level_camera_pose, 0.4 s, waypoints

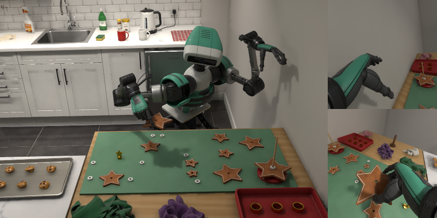R -83 876 1474, 44 90 4, 12 -1 -99, 53, tips 16 1 124, 15 94 125, 6 45 63, -10 43 56, -22 42 51. L 515 701 1675, 9 77 -63, -64 53 55, 96, tips 15 12 123, 21 -106 124, 4 -106 125, -12 -107 122, -28 -104 102. Base. Camera 1093, -1 49 87, 100 3 0
R479719618544590504512499401053t500500500i500500500m500500500r500500500l500500500 L629675669509577437436553555096t500500500i500500500m500500500r500500500l500500500 B500500500

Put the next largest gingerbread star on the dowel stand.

R514710606546589496492499400038t501521500i501480501 L629676669509577437436553556096
